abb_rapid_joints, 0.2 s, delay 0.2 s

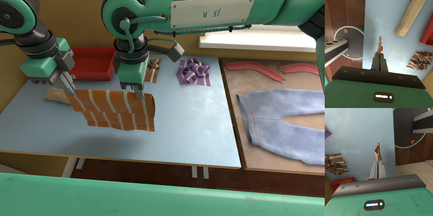R joints 106 7 -88 108 -74 89 11, 407 87 248, 1 0 -100, -100 0 -1, 2. L joints 107 66 -89 132 106 -98 -24, 406 284 250, 0 1 -100, 100 0 0, 2. Torso joints 552. Base. Head 4 54. Camera 128 7 573, 58 4 -81, 7 -100 0
T_ROB_R: MoveAbsJ [106.0,7.2,-88.4,108.2,-74.2,88.7,11.2], vmax, fine, tool0;
T_ROB_R: g_MoveTo 2.2;
T_ROB_L: MoveAbsJ [106.9,66.5,-88.7,131.9,106.2,-98.2,-23.6], vmax, fine, tool0;
T_ROB_L: g_MoveTo 2.2;
Set_torso [551.9];
Set_base [0.0,0.0,0.0];
Set_head [4.1,54.0];

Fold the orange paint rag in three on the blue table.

T_ROB_R: MoveAbsJ [105.7,7.1,-88.8,109.5,-74.7,88.1,12.5], vmax, fine, tool0;
T_ROB_R: g_MoveTo 3.1;
T_ROB_L: MoveAbsJ [106.4,67.4,-88.9,133.5,105.7,-97.7,-23.0], vmax, fine, tool0;
T_ROB_L: g_MoveTo 3.0;
